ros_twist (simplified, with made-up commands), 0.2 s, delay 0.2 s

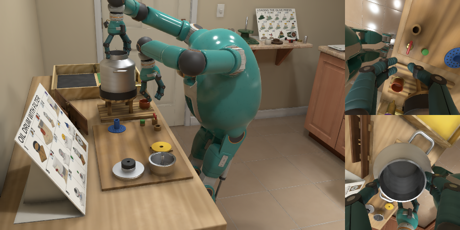R 482 -5 291, 1 -1 -100, -83 -56 0, 87, tips 0 -54 145, 12 51 146, -12 50 146. L 349 145 130, -16 -3 -99, 96 24 -17, 21, tips 0 20 146, 12 -19 147, -12 -19 147. Base. Camera 674 1483 683, -27 -87 -42, -96 28 4

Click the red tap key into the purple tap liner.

right_twist: {linear: {x: 0.000, y: 0.000, z: 0.000}, angular: {x: 0.00, y: 0.00, z: 0.00}}
right_gripper: {position: 0.072}
right_thumb: {thumb_x: 0.000, thumb_y: 0.000, thumb_z: 0.000}
right_index: {index_x: 0.000, index_y: 0.000, index_z: 0.000}
right_middle: {middle_x: 0.000, middle_y: 0.000, middle_z: 0.000}
left_twist: {linear: {x: -0.002, y: 0.028, z: -0.059}, angular: {x: 0.01, y: 0.05, z: -0.26}}
left_gripper: {position: 0.021}
left_thumb: {thumb_x: 0.000, thumb_y: 0.000, thumb_z: 0.000}
left_index: {index_x: 0.000, index_y: 0.000, index_z: 0.000}
left_middle: {middle_x: 0.000, middle_y: 0.000, middle_z: 0.000}
cmd_vel: {linear: {x: 0.000, y: 0.000}, angular: {z: 0.00}}
